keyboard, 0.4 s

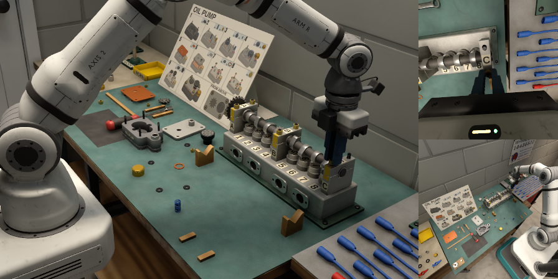R 269 553 933, 0 100 0, 53 0 -85, 12. Base. Camera 709, 1 48 88, 100 -1 0

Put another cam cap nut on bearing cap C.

> e3 z15
